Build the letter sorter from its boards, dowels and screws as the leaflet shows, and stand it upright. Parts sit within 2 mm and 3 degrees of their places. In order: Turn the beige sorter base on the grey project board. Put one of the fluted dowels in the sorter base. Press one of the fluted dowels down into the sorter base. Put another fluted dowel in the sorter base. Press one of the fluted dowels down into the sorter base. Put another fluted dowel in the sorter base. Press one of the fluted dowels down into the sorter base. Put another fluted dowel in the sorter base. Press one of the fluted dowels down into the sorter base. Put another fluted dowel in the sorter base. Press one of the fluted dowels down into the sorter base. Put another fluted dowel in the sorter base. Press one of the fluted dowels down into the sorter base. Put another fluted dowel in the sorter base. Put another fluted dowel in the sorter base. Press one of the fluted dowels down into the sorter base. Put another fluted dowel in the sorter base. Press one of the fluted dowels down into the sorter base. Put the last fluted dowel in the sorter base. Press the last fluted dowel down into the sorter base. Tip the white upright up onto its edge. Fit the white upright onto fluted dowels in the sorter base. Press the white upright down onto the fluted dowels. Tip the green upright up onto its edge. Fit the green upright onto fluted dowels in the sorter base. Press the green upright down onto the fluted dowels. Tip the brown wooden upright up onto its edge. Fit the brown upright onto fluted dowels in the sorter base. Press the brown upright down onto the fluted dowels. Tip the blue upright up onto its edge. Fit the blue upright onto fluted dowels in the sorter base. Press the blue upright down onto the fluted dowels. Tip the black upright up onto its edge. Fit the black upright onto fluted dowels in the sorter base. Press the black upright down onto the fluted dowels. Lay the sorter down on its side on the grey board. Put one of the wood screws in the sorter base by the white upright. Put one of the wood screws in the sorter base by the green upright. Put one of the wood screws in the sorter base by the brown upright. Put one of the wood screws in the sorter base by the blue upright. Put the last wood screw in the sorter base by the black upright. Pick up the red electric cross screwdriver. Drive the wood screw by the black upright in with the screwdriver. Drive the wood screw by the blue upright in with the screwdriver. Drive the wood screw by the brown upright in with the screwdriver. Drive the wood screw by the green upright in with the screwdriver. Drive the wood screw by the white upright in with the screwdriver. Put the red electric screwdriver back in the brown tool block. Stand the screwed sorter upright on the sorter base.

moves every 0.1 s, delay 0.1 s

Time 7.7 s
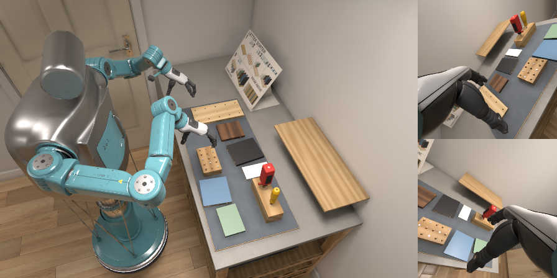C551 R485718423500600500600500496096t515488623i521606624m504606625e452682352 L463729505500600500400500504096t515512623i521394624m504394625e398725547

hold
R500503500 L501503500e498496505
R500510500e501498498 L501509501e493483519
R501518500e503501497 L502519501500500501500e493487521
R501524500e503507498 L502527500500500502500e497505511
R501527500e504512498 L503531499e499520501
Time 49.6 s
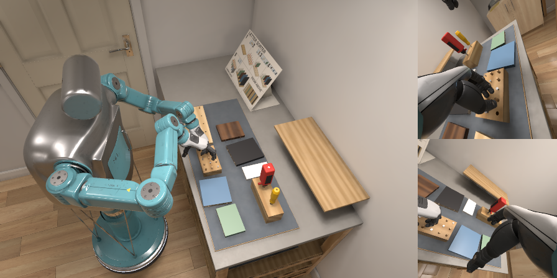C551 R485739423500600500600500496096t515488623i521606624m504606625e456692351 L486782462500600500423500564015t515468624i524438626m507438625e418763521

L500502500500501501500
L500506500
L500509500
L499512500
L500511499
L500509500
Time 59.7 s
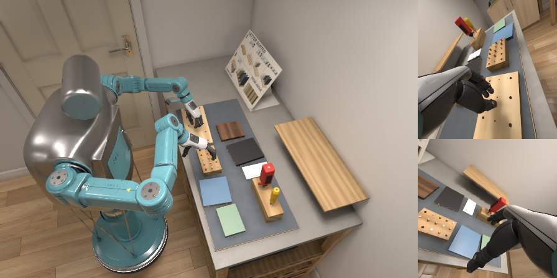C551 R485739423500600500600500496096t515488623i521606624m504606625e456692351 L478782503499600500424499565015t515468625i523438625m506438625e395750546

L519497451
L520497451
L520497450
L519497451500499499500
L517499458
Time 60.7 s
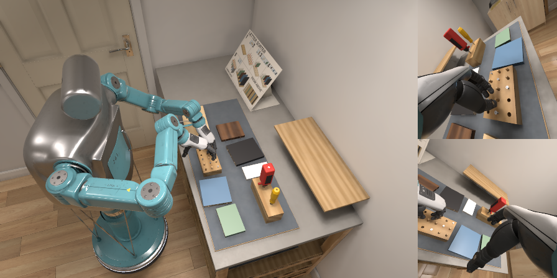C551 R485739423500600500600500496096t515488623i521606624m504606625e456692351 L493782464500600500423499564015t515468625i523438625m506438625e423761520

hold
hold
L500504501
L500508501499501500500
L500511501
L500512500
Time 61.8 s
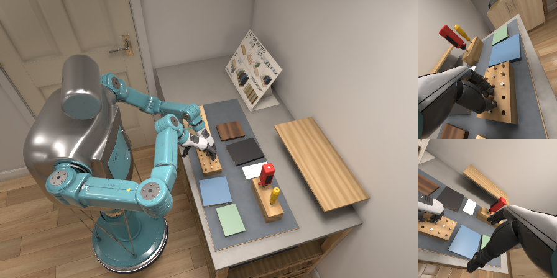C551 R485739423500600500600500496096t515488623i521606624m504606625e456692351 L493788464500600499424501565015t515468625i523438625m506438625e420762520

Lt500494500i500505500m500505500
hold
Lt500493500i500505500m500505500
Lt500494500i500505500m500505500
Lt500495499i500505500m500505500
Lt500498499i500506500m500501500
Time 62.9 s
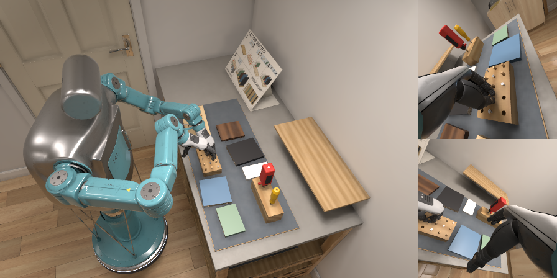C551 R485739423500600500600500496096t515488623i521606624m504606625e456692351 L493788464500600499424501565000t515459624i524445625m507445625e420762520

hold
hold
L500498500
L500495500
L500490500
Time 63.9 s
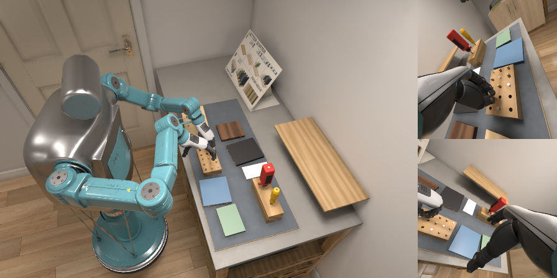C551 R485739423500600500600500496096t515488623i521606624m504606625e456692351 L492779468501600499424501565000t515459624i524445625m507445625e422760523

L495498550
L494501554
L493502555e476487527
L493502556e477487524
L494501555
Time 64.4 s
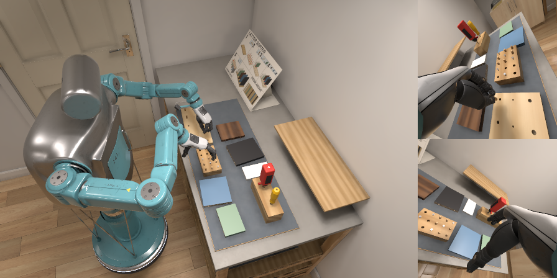C551 R485739423500600500600500496096t515488623i521606624m504606625e456692351 L489779495501600499424501565000t515459624i524445625m507445625e411754538

L494501555
L494502555
L494503554
L494505550
L495509542
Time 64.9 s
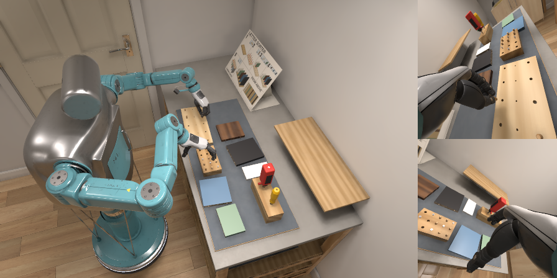C551 R485739423500600500600500496096t515488623i521606624m504606625e456692351 L486780524501600499424501565000t515459624i524445625m507445625e401746548

L497514528
L498518514
L500514505
L500509501
hold
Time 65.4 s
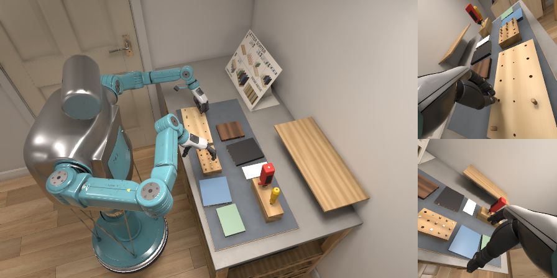C551 R485739423500600500600500496096t515488623i521606624m504606625e456692351 L485787535501600499424501565000t515459624i524445625m507445625e398745549

hold
hold
L500501500
L500503500
L500504500
L500505499500500501500
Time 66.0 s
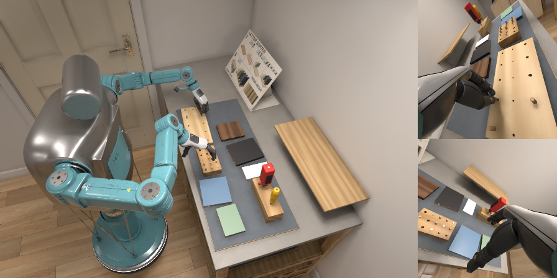C551 R485739423500600500600500496096t515488623i521606624m504606625e456692351 L485788535501600499424501565000t515459624i524445625m507445625e398746548

L500505499
L500504500
L500503501
L500503500
hold
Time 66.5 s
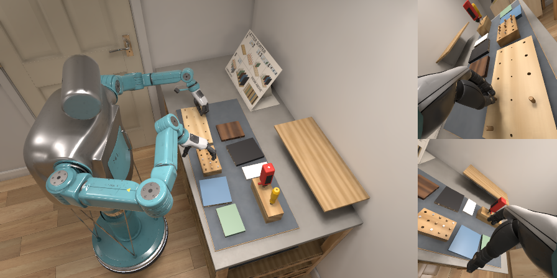C551 R485739423500600500600500496096t515488623i521606624m504606625e456692351 L485790535500600499424500565000t515459624i524445625m507445625e398746548

L500501500
Lt501500500i500499500m500499500
Lt500505500i500495500m500495500
Lt500509500i500493500m500494500
Li500494500m500494500
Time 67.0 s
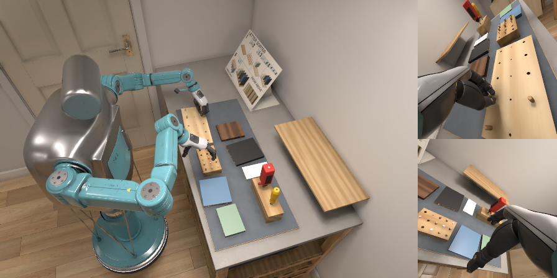C551 R485739423500600500600500496096t515488623i521606624m504606625e456692351 L485791535500600499424500565004t515462624i524442625m507442625e398747548

Lm500497500
L500498500
L500491500
L501485500
L503489498
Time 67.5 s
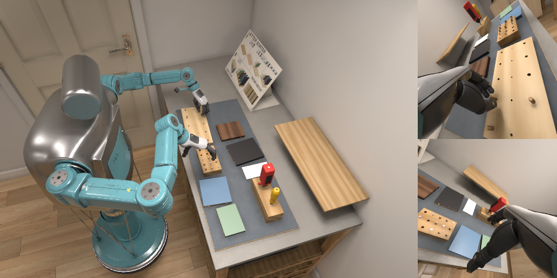C551 R485739423500600500600500496096t515488623i521606624m504606625e456692351 L485788535500600500424500565015t515468624i524438625m507438625e398746548

L505496495
L507501493
L508504493
L505508495
L501511498
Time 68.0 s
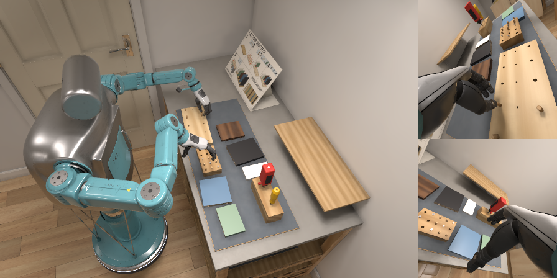C551 R485739423500600500600500496096t515488623i521606624m504606625e456692351 L488787532500600499424500565015t515468624i524438625m507438625e401746548

L499513500
L499514501
L499514501
L499514500
L499513500t500501501
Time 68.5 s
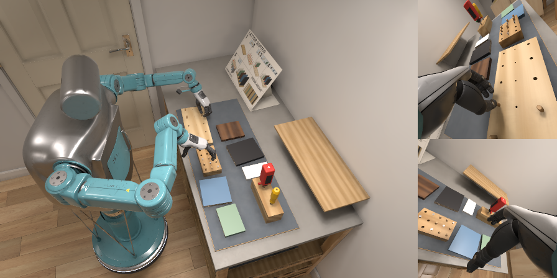C551 R485739423500600500600500496096t515488623i521606624m504606625e456692351 L488789532500600500424500564015t515467624i524438625m507438625e401747547

L499511500
L500504500
L500495499
L500486499t500502501
L500481500
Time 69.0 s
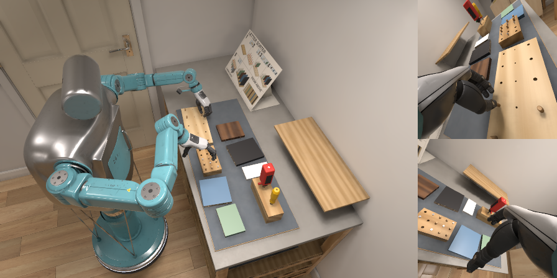C551 R485739424500600500600500496096t515488623i521606624m504606625e456692351 L488788532499600500424500565015t515468624i524438625m507438625e402747547

L500487500
hold
hold
hold
hold
L501500492
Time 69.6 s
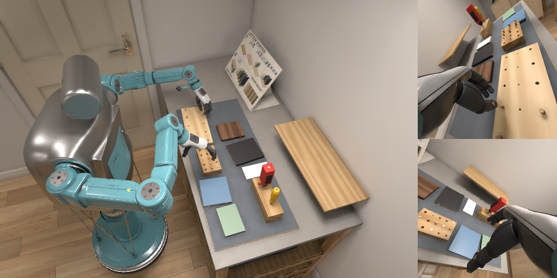C551 R485739423500600500600500496096t515488623i521606624m504606625e456692351 L488784532500600500424500565016t515469625i524438625m507438625e402745548

L502499482
L503498469e504509492
L504498459
L504498452
L504498450
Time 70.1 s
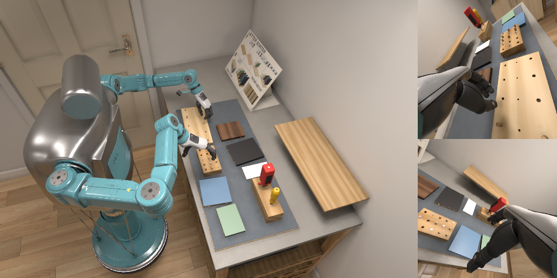C551 R485739423500600500600500496096t515488623i521606624m504606625e456692351 L489783520500600500424500565016t515469625i524438625m507438625e404748546

L505497449
L505497449500500499500
L505497450
L505497450
L505497450
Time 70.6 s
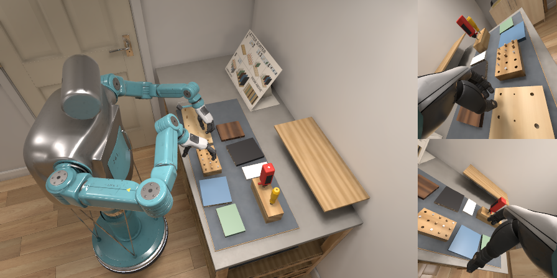C551 R485739423500600500600500496096t515488623i521606624m504606625e456692351 L492782493500600500424500564016t515469625i524438625m507438625e412754537

L504498449
L504498449
L504498451500499500500e520511467
L504499458e516509469
L503502467
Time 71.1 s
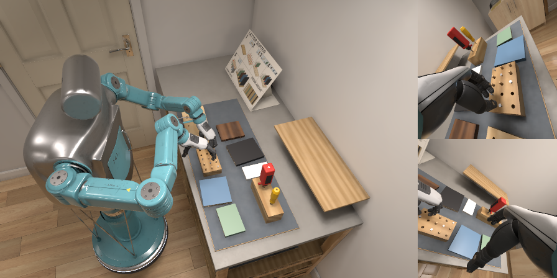C551 R485739423500600500600500496096t515488623i521606624m504606625e456692351 L494781466500600500423500564016t515469625i524438625m507438625e423760522

L502504481
L501504492
L500502498
hold
hold
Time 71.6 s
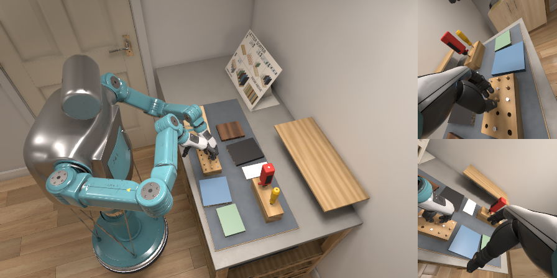C551 R485739424500600500600500496096t515488623i521606624m504606625e456692351 L495782457500600500423500564016t515469625i524438625m507438625e426761515

hold
L500504500
L501509500500501500500
L500512500
L500512500
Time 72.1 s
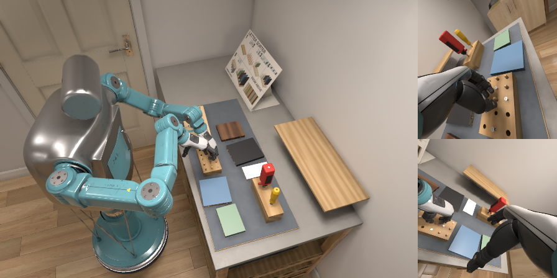C551 R485739423500600500600500496096t515488623i521606624m504606625e456692351 L495784457500600500423500564016t515469625i524438625m507438625e426762515

L500510500
L500507500
L500504500
hold
hold
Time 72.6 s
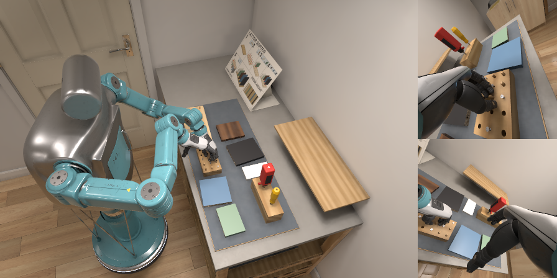C551 R485739423500600500600500496096t515488623i521606624m504606625e456692351 L495788457500600500423500564016t515469625i524438625m507438625e424763515

Lt500493499i500505500m500505500
hold
Lt500494500i499505500m500505500
Lt500496500i499505500m500505500
Lt500496500i500505500m500505500
Lt500495500i500505500m500505500
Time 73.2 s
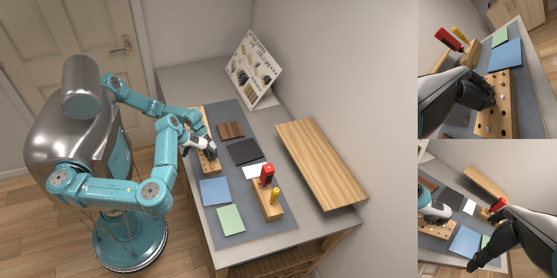C551 R485739423500600500600500496096t515488623i521606624m504606625e456692351 L495788457500600500423500564002t515462625i524444626m507445625e424763515

Lt500498499i500501499m500501499
hold
hold
Lt500498499i499501500
hold
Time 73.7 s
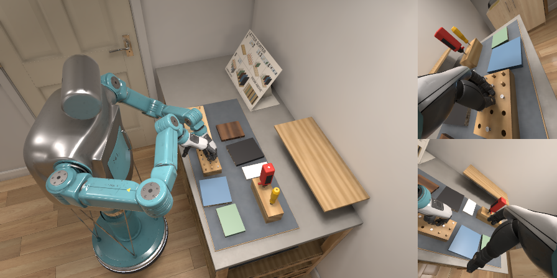C551 R485739423500600500600500496096t515488623i521606624m504606625e456692351 L495788457500600500423500564000t515461624i524445625m507446625e424763515

hold
hold
L500498500
L500495500
L500491500
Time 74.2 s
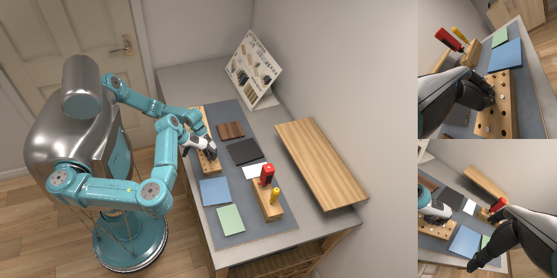C551 R485739423500600500600500496096t515488623i521606624m504606625e456692351 L495788457500600500423500564000t515461624i524445626m507446625e424763515

L500487501
L498484504
L496482509
L490486521
L485491533
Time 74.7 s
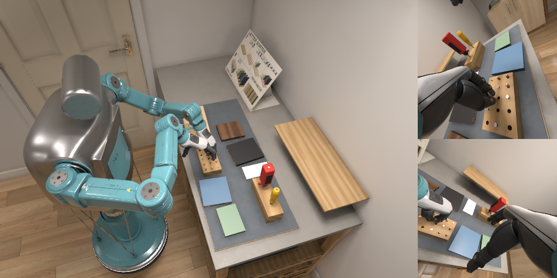C551 R485739423500600500600500496096t515488623i521606624m504606625e456692351 L494780460500600500423500564000t515461624i524445626m507446625e426761516

L480498542
L479501546
L478502548
L478502548e463488533
L477502547e461486530
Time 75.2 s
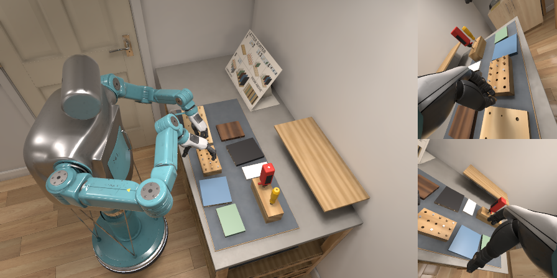C551 R485739423500600500600500496096t515488623i521606624m504606625e456692351 L483779483501600500424501564000t515461624i524445626m507446625e412757534

L477502547e461482528
L478502548e461480525
L479502547e462482519
L481506542e467488511
L484510534
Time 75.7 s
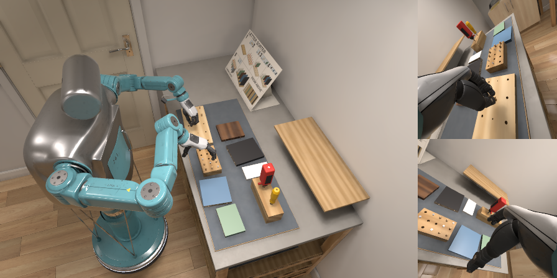C551 R485739424500600500600500496096t515488623i521606624m504606625e456692351 L472780508501600500424501564000t515461624i524445626m507446625e391748548

L490515521
L495517510
L498514503
L500508501
L500504500
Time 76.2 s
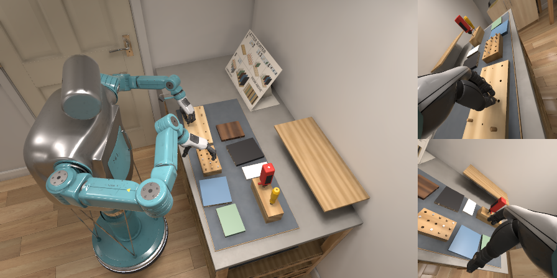C551 R485739423500600500600500496096t515488623i521606624m504606625e456692351 L468787516500600500423500564000t515461624i524445626m507446625e382748548

hold
hold
hold
L500501500
L500502500
L500503500
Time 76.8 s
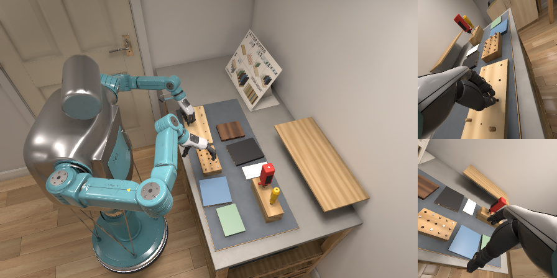C551 R485739423500600500600500496096t515488623i521606624m504606625e456692351 L468788516500600500423500564000t515461624i524445626m507446625e382748548

L499504500
L499505500
L500505500
L500504500
L500502500
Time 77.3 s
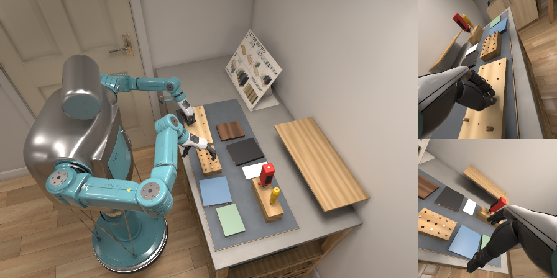C551 R485739423500600500600500496096t515488623i521606624m504606625e456692351 L468790516500600500423500564000t515461624i524445626m507446625e381749547

hold
L500501500t500499500
Li500501500
Lt500501500i500499500m500499500
Lt500501500i500498500m500498500
Lt500502500i500497500m500497500
Lt500503500i500497500m500497500
Lt500505500i500494500m500494500
hold
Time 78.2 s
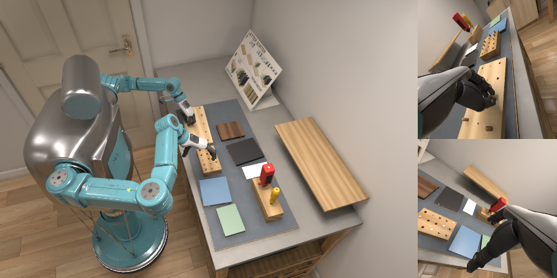C551 R485739423500600500600500496096t515488623i521606624m504606625e456692351 L468791516500600500423500564005t515463624i524442626m507444624e381749547

Li500497500m500496501
Lt501502500
L500499500
L500492500
L500485499
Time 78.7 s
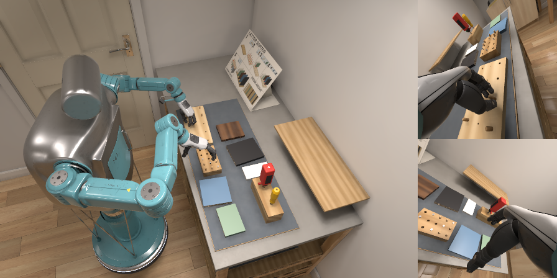C551 R485739423500600500600500496096t515488623i521606624m504606625e456692351 L468790516500600500423500564015t515468624i524438626m507438625e381749547

L503488497
L506495496
L508501495
L508504494
L505507496
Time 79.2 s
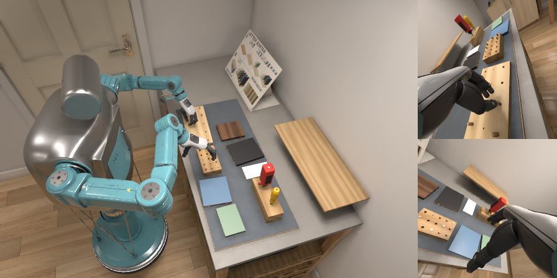C551 R485739423500600500600500496096t515488623i521606624m504606625e456692351 L470787514500600500423500564015t515468624i524438626m507438625e384748548

L501510498
L499512500
L499514501t500499500
L499514501499500501500
L499513500
